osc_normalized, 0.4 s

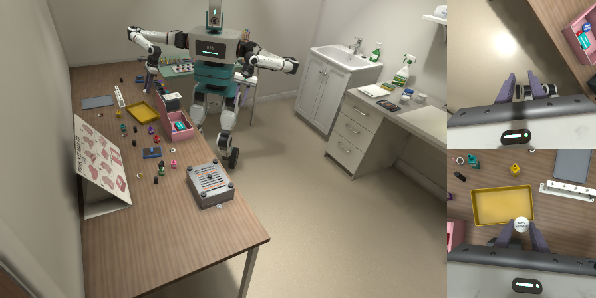R 372 -361 132, 21 -24 -95, -74 -67 0, 42. L 422 266 190, 14 -14 -98, 15 -98 16, 36. Base. Camera 1764 490 953, -75 -17 -64, -26 96 5

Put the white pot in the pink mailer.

[-0.028, 0.600, -0.004, 0.000, 0.000, 0.000, 0.39, 0.000, 0.000, 0.000, 0.000, 0.000, 0.000, 0.45, 0.000, 0.000, 0.000]
